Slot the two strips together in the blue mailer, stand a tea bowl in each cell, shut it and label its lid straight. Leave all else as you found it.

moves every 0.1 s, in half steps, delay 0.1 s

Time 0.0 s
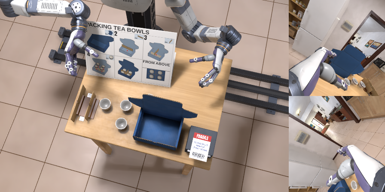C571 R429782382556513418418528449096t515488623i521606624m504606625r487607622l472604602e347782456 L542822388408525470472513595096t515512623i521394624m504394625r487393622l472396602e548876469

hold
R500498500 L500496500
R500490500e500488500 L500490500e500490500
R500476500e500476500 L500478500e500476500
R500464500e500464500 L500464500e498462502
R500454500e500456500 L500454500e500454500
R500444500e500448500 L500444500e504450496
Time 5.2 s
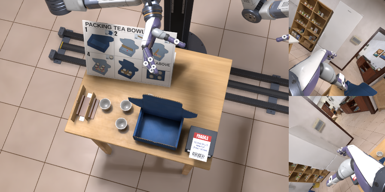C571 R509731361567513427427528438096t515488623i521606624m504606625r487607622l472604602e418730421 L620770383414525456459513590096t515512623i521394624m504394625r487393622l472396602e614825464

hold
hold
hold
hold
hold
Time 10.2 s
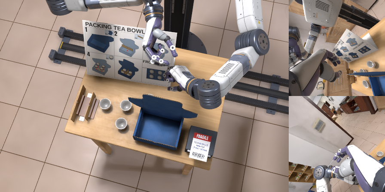C571 R510731360567514427427528438022t515528624i524565625m506565625r490540566l478539559e418730421 L511778357443582499511507401022t515472624i524435625m507434625r490460566l479461559e587768390

L521512460462554497500e482416488
L516540477e503460497
L506570493492508498500e514504501
L502578498498500500500e514526503
L500562500e509526504
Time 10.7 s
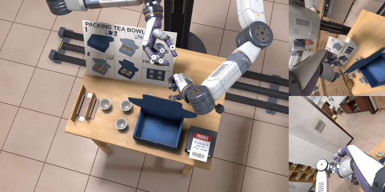C571 R510731361567513427427528438022t515528624i524565625m506565625r490540566l478539559e418731421 L514787351444583498482485403022t515472624i524435625m507434625r490460566l479461559e585753387

L500534500
hold
hold
hold
hold
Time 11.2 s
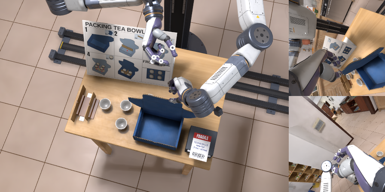C571 R510731361567514427427528438022t515528624i524565625m506565625r490540566l478539559e418731421 L514793351444583498482485403022t515472624i524435625m507434625r490460566l479461559e586757387

R497508495505500497500
R488528489512502491500e490508506
R476554480525506481500e483516511
R463584475538510470500e476524517
R451610472551514458500e466532525
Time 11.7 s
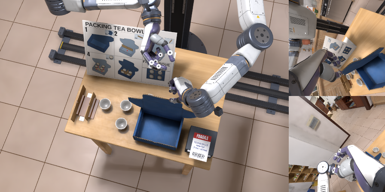C571 R507738358567516427428540443022t515528624i524565625m506565625r490540566l478539559e416732422 L514793351444583498482485403022t515472624i524435625m507434625r490460566l479461559e586757387

R438636474562522444500e458538533
R426654481573532432500e451544542
R417668494579544422500e450546550
R410674508583556412500e445548561
R403674519585570406500e446548568
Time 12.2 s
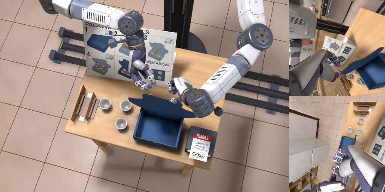C571 R491772354559524423456590495022t515528624i524565625m506565625r490540566l478539559e406741430 L514793351444583498482485403022t515472624i524435625m507434625r490460566l479461559e586757387

R397668530586584401500e448544574
R393656539584596402500e451542581
R388642542579604405500e457536582
R385626544573608412500e463526580
R381616545566610419500e467520581
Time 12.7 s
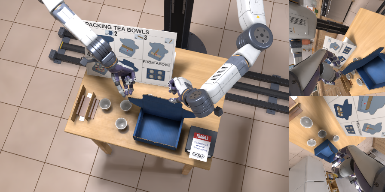C571 R465810361522547415551569552022t515528624i524565625m506565625r490540566l478539559e395752448 L514792351443582498482485403022t515472624i524435625m507434625r490460566l479461559e586757387

R379604544560610427500e472518580
R382590543549604437500e477512573
R390574541540592450500
R401562539532578460500
R423546532523560470500
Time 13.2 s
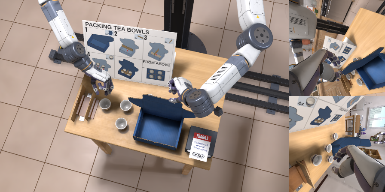C571 R436834372491578438599511499022t515528624i524565625m506565625r490540566l478539559e388755465 L514793351444583498482485403022t515472624i524435625m507434625r490460566l479461559e586757387

R443532524517544481500 L500500500
R469518511509524490500
R488508506
R500502500500502500500
R500498500
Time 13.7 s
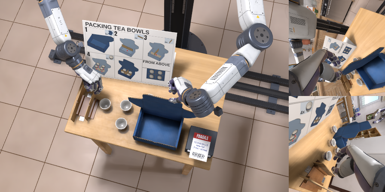C571 R426840376487585449596499474022t515528624i524565625m506565625r490540566l478539559e387756471 L514793351444583498482485403022t515472624i524435625m507434625r490460566l479461559e586757387

hold
hold
hold
L479528503i500499500
L460554505
L454564504
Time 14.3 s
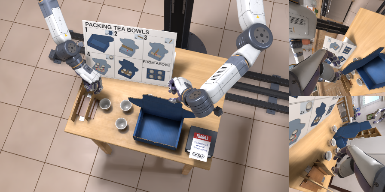C571 R426840376486585449596500474022t515528624i524565625m506565625r490540566l478539559e387756471 L513794351443582498482485403022t515472624i524435625m507434625r490460566l479461559e585757387

L465550500
L482528500
R502500500
hold
hold
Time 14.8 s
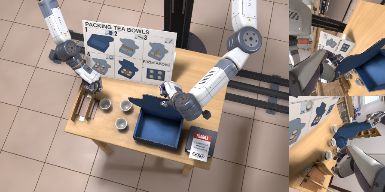C571 R426840376486585449596500474022t515528624i524565625m506565625r490540566l478539559e387756471 L506804352444583498482486403022t515472624i524434625m507434625r490460566l479461559e578762388

hold
Lt500495500i500504500m500505500
hold
Li500504500m500505500
Lt500496500i500504500m500505500
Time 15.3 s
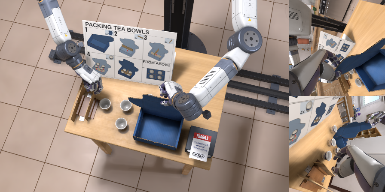C571 R426840376486585449596500474022t515528624i524565625m506565625r490540566l478539559e387756471 L506804352444583498482486403016t515469624i524437625m507438625r490460566l479461559e578762388

Lt500496500i500504500m500505500
Lt500496500i500504500m500505500
Lt500496500i499504500m500505500
Lt500496500i499504500m500505500
Lt500496500i500505500m500504500
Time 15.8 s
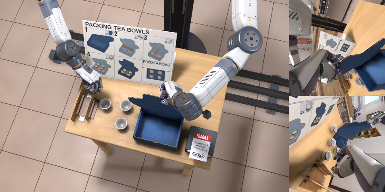C571 R426840376486585449596500474022t515528624i524565625m506565625r490540566l478539559e387756471 L506804352444583498482486403003t515463624i524443625m507446625r490460566l479461559e578762388

Lt500501500i500505500m499500500
Lt500498499m500502499
Lt501488496i499503498m499506497r500500499l500500499
Lt502478492i498506497m499510495r500500497l500500497
Lt503472488i497509495m499512493l501500497
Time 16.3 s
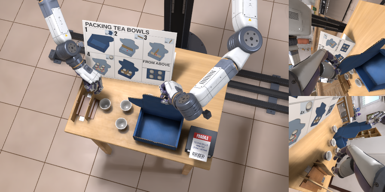C571 R426840376486585449596500474022t515528624i524565625m506565625r490540566l478539559e387756471 L506804352444583498482486403000t515462624i524447625m506448625r490460565l478461559e578762388

L493498503500490500500t503474489i497510495m499513493r500500497
L480494506500470500500i498511495r500500497l501499498
L469492509500454500500t503476489l500500498
L463494510500448500500r500500497l500500498e540512503
L461498508500448500500r500500497l500500498e531508501
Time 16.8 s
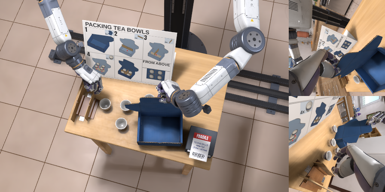C571 R426840376486585449596500474022t515528624i524565625m506565625r490540566l478539559e387756471 L503803352445583489498486401000t515460624i524447625m506448625r490460561l479460555e582763388

L462498504502448500500
L463498500502448500500r500499498l500499498
L464498496502448500500
L465500490502450498500
L467500482502450498500t502476489r499499499l500499499
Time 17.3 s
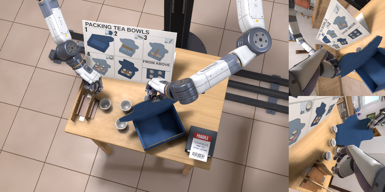C571 R426840376486585449596500474022t515528624i524565625m506565625r490540566l478539559e387756471 L494802352455584468539487409000t515460624i524447625m506448625r491459558l479459552e588765389

L466498476502450500500e495488497
L465498472504448501500
L468500468504448501500r500499499
L469498466504450501500
L472498463504450501500
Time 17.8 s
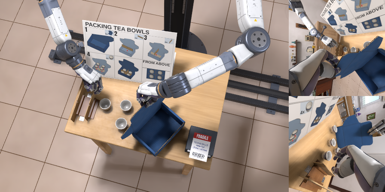C571 R426840376486585449596500474022t515528624i524565625m506565625r490540566l478539559e387756471 L486803345474585455576489435000t515460624i524447625m506448625r490458556l478458551e584763388

L474498461504450501500
L477500464503450503500
L481500465503450503500
L483500467503448503500e476480499
L487498468503448503500e476478499
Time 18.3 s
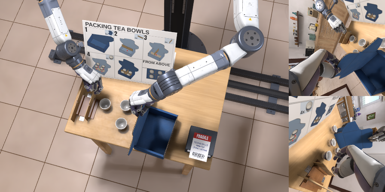C571 R426840376486585449596500474022t515528624i524565625m506565625r490540566l478539559e387756471 L482803337490587451594492467000t515460624i524447625m506448625r490458556l478458551e579761388

L491498467503448503500e474476498
L493498470503450505500
L497498469503450505500
L499498469503450505500
L501500467503448505500
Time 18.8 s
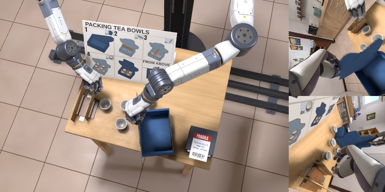C571 R426840376486585449596500474022t515528624i524565625m506565625r490540566l478539559e387756471 L480802328510588454599495512000t515460624i524447625m506448625r490458556l478458551e572756388

L503500468503448505500
L507500469501448504500
L511498470501448504500
L512498472499448504500
L516498475499448504500e463490508
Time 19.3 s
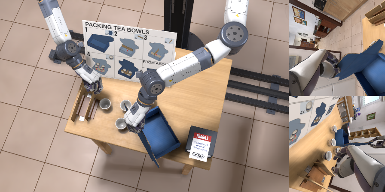C571 R426840376486585449596500474022t515528624i524565625m506565625r490540566l478539559e387756471 L482803321524590463585498552000t515460624i524447625m506448625r490458556l478458551e563754389

L517500479499448504500e461486508
L522500483500448502500
L528500486500448502500
L533498489500448502500
L536500494500448502500
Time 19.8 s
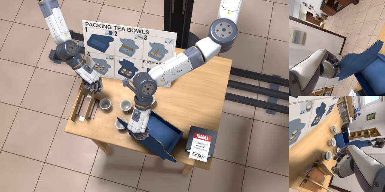C571 R426840376486585449596500474022t515528624i524565625m506565625r490540566l478539559e387756472 L487803317535590475560500580000t515460624i524447625m506448625r490458556l478458551e556753391

L537506498500448502500
L529506500500458500500
L516506500
L504502501500492500500t501477490r500499499
hold
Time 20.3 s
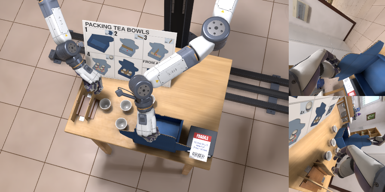C571 R426840376486585449596500474022t515528624i524565625m506565625r490540566l478539559e387756472 L495803317541591488528500596000t515460624i524447625m506448625r490458556l478458551e551753393

L500500500
hold
hold
Lt501482493i497509496m500510495
Lt500494498i499503499m500503499
Lt500501500i500499500m500499500
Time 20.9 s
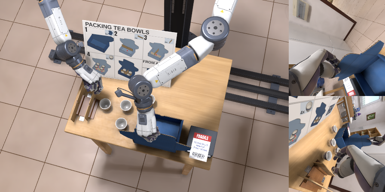C571 R426840376486585449596500474022t515528624i524565625m506565625r490540566l478539559e387756472 L495803317541591488527500596000t515460624i523447625m506448625r490457556l478458551e550753393

Lt500503500i501497500m499497500
Lt500504500i501495500m500495500
Lt500510500i501489500m500487500r500502504l501502502
Lt500508500i500491500m500490500r500501503l501503503
Lr500502507l500502506
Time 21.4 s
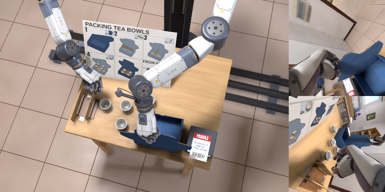C571 R426840376486585449596500474022t515528624i524565625m506565625r490540566l478539559e387756472 L495803317541591488527500596014t515468624i525439625m506439625r490459557l479460552e550753393

Lm500499500r500501504
Ll500500503
R498504498 L498496500r500500502l501500502
R488528489 L489476504r500500502
R478552481 L480452508500502502500r500500502l500500502
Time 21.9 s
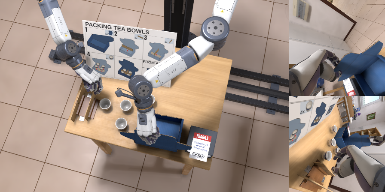C571 R425841376486585449596500474022t515528624i524565625m506565625r490540566l478539559e387757471 L494802317541591488527500596021t515471624i524435625m506435625r490460564l479461558e550752393

R474564480 L484442515501504515500r500500502l500500501
R482556481 L499450520502506527500r500500502l500500501
R491544486 L521460525502508544500e623490462
R498534489 L534468530502512554500
R501520494 L542472534503512560500
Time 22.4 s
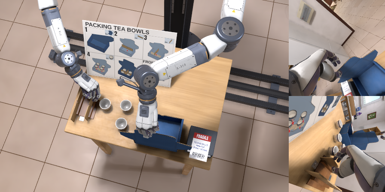C571 R421853372486585449596500474022t515528624i524565625m506565625r490540566l478539559e389764466 L493792321521597487531506595021t515471624i524435625m506435625r490460566l479461560e561749389

L539474536505512561500
L535474535504512562500
L535476535505514561500
L538478533505514561500
L538476533505514561500e609556537
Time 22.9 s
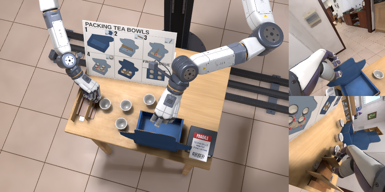C571 R421855371486585449596500474022t515528624i524565625m506565625r490540566l478539559e390766465 L500785329472595489534521592021t515471624i524435625m506435625r490460566l479461560e595758388

L536478533504512562500e599556543
L535478535502512562500
L533482534503512560500
L534480532503514560500
L532482532502514562500
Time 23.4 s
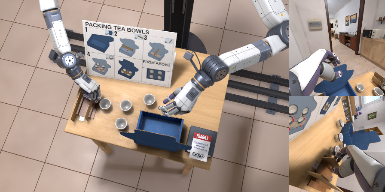C571 R421855371486585449596500474022t515528624i524565625m506565625r490540566l478539559e390766465 L506779338429570496530535589021t515471624i524435625m506435625r490460566l479461560e618771399

L530482529503512558500
L520488519503508540500
hold
L500500502
R498502500
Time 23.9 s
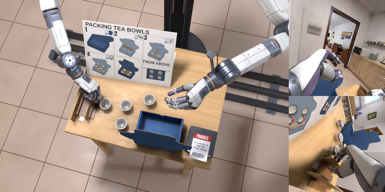C571 R421855371486585449596500474022t515528624i524565625m506565625r490540566l478539559e390766465 L511774343410544502523542588021t515471624i524435625m506435625r490460566l479461560e628777407

hold
Rt500505500i500496500m500495500
hold
Rt500505500i500496500m500495500
Rt500504500i500496500m500495500
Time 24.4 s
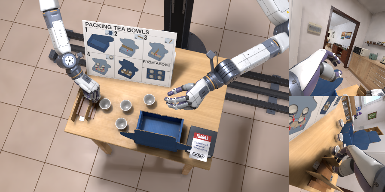C571 R421855371486585449596500474013t515533624i524561625m506560625r490540566l478539559e390766465 L511775343410544503523542588021t515471624i524435625m506435625r490460566l479461560e628777407

Rt500504500i500496500m500495500
Rt500504500i500496500m500495500
Rt500504500i499496500m500494500
Rt500504500i499496500m500495500
Rt500504500i500495500m500499499
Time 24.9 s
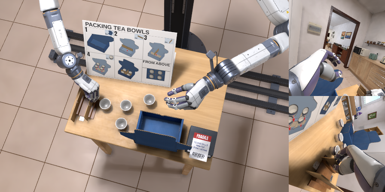C571 R421855371486585449596500474002t515538624i524556625m506554626r490540566l478539559e390766465 L511775343410544503523542588021t515471624i524435625m506435625r490460566l479461560e628777407

Rt500499500i500495500
Rt501504498i500499499m500496498
Rt501509497i499498498m500493498r500500498l501500498
Rt501514495i498496497m500492497r500500497
Ri498495498l501500497
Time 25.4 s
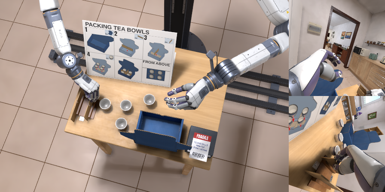C571 R421855371486585449596500474000t515539624i524554625m507553626r490540565l479539558e390766465 L511775343410544503523542588021t515471624i524435625m506435625r490460566l479461560e628777407

R500486500r500500497
R500460500r500500497l500500498
R507436497501502494500r500500497l500500498
R520428492505508485500
R539424482509514471500r500500497l500501498
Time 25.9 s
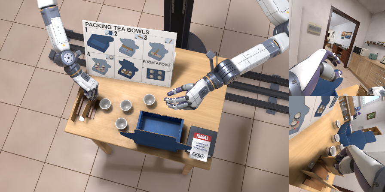C571 R422847371487585449596498473000t515540624i523554625m507552626r490540561l479540555e389762466 L511775343410544503523542588021t515471624i524435625m506435625r490460566l479461560e628777407

R555426476513520460500
R564428469515526454500r500501497l500501498
R567428468517526453500
R568428470517526451500
R568428470515526450500r499501499l500501498
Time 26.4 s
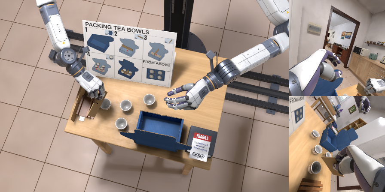C571 R436830365509591460584472454000t515540624i523554625m507552626r490541557l478541552e389758464 L511775343410544503523542588021t515471624i524435625m506435625r490460566l479461560e628777407

R568428470515528450500
R568428470515528450500
R566430472515526450500r500502499
R568430470515526450500
R568430472517526451500
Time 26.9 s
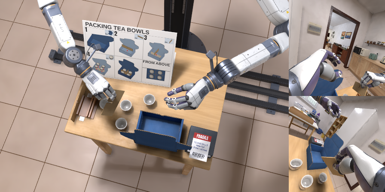C571 R453813359538587467555450433000t515540624i523554625m507552626r490542556l478542551e390757461 L511775343410544503523542588021t515471624i524435625m506435625r490460566l479461560e628777407

R568432472517528451500
R568432472515528450500
R568434472515526452500
R570432473515526452500
R569432475515526450500
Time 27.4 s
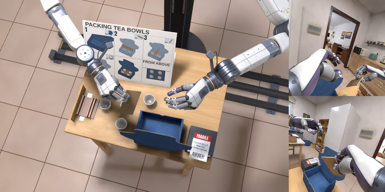C571 R471796352563571467517446417000t515540624i523554625m507552626r490543556l478542551e392757455 L511775343410544503523542588021t515471624i524435625m506435625r490460566l479461560e628777407

R569432475515528450500
R569434475515528450500
R556446480513522462500
R533470489507512479500
hold
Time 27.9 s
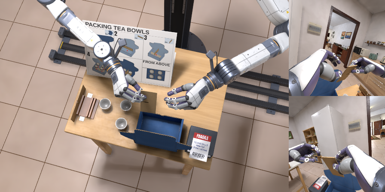C571 R486780346578549460481457412000t515540624i523554625m507552626r490543556l478542551e397763447 L511775343410544503523542588021t515471624i524435625m506435625r490460566l479461560e628777407

R500500500500500498500
hold
hold
L464516504511494496500
L435530506522488493500
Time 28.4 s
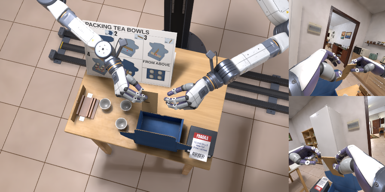C571 R487780346578548460480458411000t515540624i523554625m507552626r490543556l478542551e397763446 L510775343410544502523542588021t515471624i524435625m506435625r490460566l479461560e628777407

L425536506520488494500
L445526500
L469516501502498498500
hold
hold
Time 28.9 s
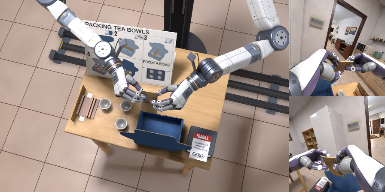C571 R487780346578548460480458411000t515540624i523554625m507552626r490543556l478542551e397763446 L498781343412547502519531593021t515471624i524435625m506435625r490460566l479461560e614789405

hold
hold
hold
hold
L498500500
